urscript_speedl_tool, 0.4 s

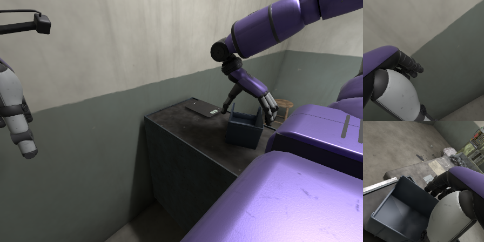R 328 381 704, 0 100 0, 93 0 -36, 168, tips 27 -25 213, 37 188 215, 7 189 216, -22 189 210, -49 186 176. L -416 241 346, 0 100 0, 69 0 -72, 168, tips 26 19 216, 37 -182 218, 7 -183 219, -22 -184 213, -49 -181 180. Camera 497, 1 51 86, 100 -1 0

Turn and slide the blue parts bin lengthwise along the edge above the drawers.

speedl(in_tool([0.000, 0.000, 0.000, 0.00, 0.00, 0.00]), a=5) # right
rq_move(8) # right
set_thumb([0.000, 0.033, 0.011]) # right
set_index([0.000, -0.030, 0.011]) # right
set_middle([0.000, -0.032, 0.007]) # right
set_ring([0.000, -0.031, 0.006]) # right
set_little([0.000, -0.026, 0.017]) # right
speedl(in_tool([0.000, 0.000, 0.000, 0.00, 0.00, 0.00]), a=5) # left
rq_move(0) # left
set_thumb([0.000, 0.000, 0.000]) # left
set_index([0.000, 0.000, 0.000]) # left
set_middle([0.000, 0.000, 0.000]) # left
set_ring([0.000, 0.000, 0.000]) # left
set_little([0.000, 0.000, 0.000]) # left
